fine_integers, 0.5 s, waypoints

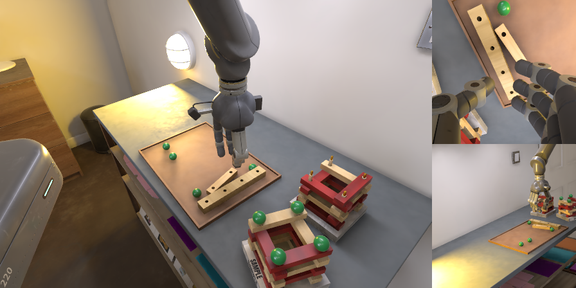R 487 283 129, 0 0 -100, 1 100 0, 25, tips 0 -25 176, 30 23 178, 0 23 178, -30 23 178. Base. Camera 366 -195 531, 12 79 -60, 98 -20 -6
48684,28262,12929,146,31407,28,2546,0,-2541,17606,3034,2330,17802,0,2336,17827,-3034,2319,17794,0,0,0

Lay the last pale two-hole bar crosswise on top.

45070,30922,8823,-8643,30201,0,2569,0,-2555,17600,3034,2339,17796,0,2292,17819,-3034,2329,17788,0,3,-1
